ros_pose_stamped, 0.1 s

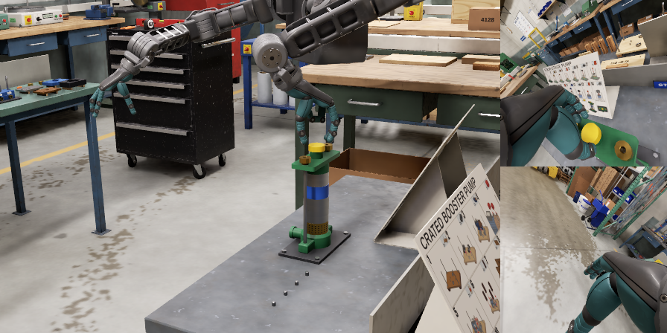R 612 -174 207, 0 0 -100, 100 0 0, 96, tips 15 -12 123, 21 106 124, 4 106 125, -13 107 122. L 182 524 268, 0 0 -100, 100 10 0, 44, tips 15 -17 125, 23 -76 125, 6 -77 126, -10 -40 66. Base. Camera 653 1930 663, -21 -93 -30, -97 23 -2
right_pose: {position: {x: 0.6122, y: -0.1740, z: 0.2070}, orientation: {x: -0.707, y: -0.707, z: 0.000, w: 0.000}}
right_gripper: {position: 0.0960}
right_thumb: {thumb_x: 0.0150, thumb_y: -0.0121, thumb_z: 0.1231}
right_index: {index_x: 0.0211, index_y: 0.1057, index_z: 0.1242}
right_middle: {middle_x: 0.0040, middle_y: 0.1063, middle_z: 0.1253}
right_ring: {ring_x: -0.0125, ring_y: 0.1067, ring_z: 0.1216}
left_pose: {position: {x: 0.1819, y: 0.5243, z: 0.2680}, orientation: {x: -0.671, y: -0.741, z: 0.001, w: 0.000}}
left_gripper: {position: 0.0444}
left_thumb: {thumb_x: 0.0148, thumb_y: -0.0171, thumb_z: 0.1246}
left_index: {index_x: 0.0235, index_y: -0.0761, index_z: 0.1254}
left_middle: {middle_x: 0.0059, middle_y: -0.0769, middle_z: 0.1255}
left_ring: {ring_x: -0.0101, ring_y: -0.0403, ring_z: 0.0660}
base: {forward: 0.0000, left: 0.0000, turn_left: 0.000}

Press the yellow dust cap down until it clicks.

right_pose: {position: {x: 0.6122, y: -0.1739, z: 0.2071}, orientation: {x: -0.707, y: -0.707, z: 0.000, w: 0.000}}
right_thumb: {thumb_x: 0.0149, thumb_y: -0.0120, thumb_z: 0.1231}
left_pose: {position: {x: 0.1819, y: 0.5244, z: 0.2679}, orientation: {x: -0.671, y: -0.741, z: 0.001, w: 0.001}}
left_gripper: {position: 0.0297}
left_thumb: {thumb_x: 0.0148, thumb_y: -0.0271, thumb_z: 0.1246}
left_index: {index_x: 0.0235, index_y: -0.0671, index_z: 0.1254}
left_middle: {middle_x: 0.0059, middle_y: -0.0679, middle_z: 0.1256}
left_ring: {ring_x: -0.0101, ring_y: -0.0403, ring_z: 0.0661}
base: {forward: -0.0001, left: -0.0001, turn_left: 0.000}
